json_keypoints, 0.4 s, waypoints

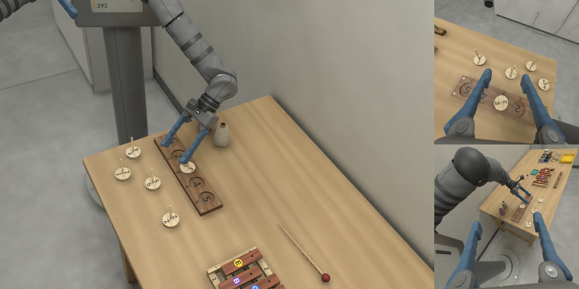R 344 -62 462, 39 73 -56, 86 -51 -6, 124. L 660 173 143, 41 -59 -70, -82 -57 0, 72. Camera 1567 123 1165, -67 13 -74, 12 99 6
{"right": {"points": [297.3, -149.6, 529.1, 282.1, -25.6, 466.0, 406.0, -98.5, 457.1]}, "left": {"points": [610.4, 243.0, 226.6, 621.9, 146.3, 142.8, 697.4, 199.0, 142.9]}}

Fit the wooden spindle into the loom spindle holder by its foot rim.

{"done": true}
